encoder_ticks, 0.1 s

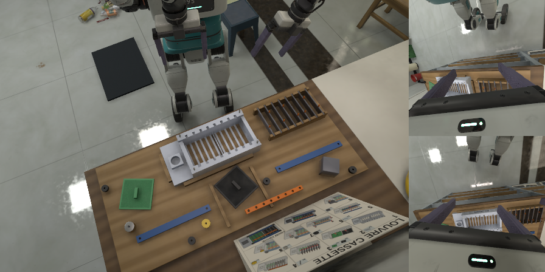R joints 139 11 -111 72 -42 97 -124, 438 -43 305, 0 0 -100, 0 100 0, 128. L joints 90 70 -59 106 119 -103 58, 391 273 213, 2 -42 -91, -21 89 -41, 128. Torso joints 299. Base. Camera 1099 -11 1006, -45 0 -89, 13 99 -7
3625,2168,789,2865,1566,3156,632,128,3073,2843,1381,3252,3396,879,2710,128,299,0,0,2048

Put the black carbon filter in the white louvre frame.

3626,2167,790,2861,1568,3160,630,128,3168,2795,1281,3252,3367,846,2689,128,297,0,0,2048
